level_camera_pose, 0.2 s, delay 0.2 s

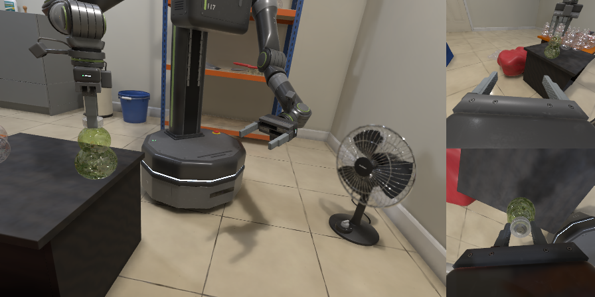R -288 176 557, 1 100 0, -40 0 92, 41. L 119 211 653, -72 24 -65, -67 0 74, 98. Camera 326, 4 36 93, 99 -11 0
R428544389501600500460500592041 L530553413428524435433500574098

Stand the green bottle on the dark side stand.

R428544389500600500461500592066
